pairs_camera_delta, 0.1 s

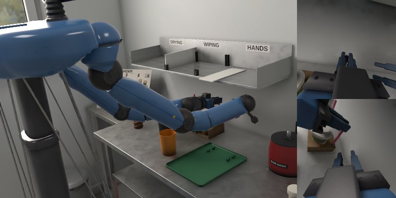R 428 51 1490, 4 14 99, 59 -80 9, 28. L 370 6 1573, 80 -11 58, 59 20 -78, 11. Base. Camera 724, -10 -94 -31

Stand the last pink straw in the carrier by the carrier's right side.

L: position x=+1 y=+11 z=+4 rotation rx=+0.1 ry=-0.1 rz=+0.2 grip=-3 | base forward=+0 left=+0 turn_left=+0.0
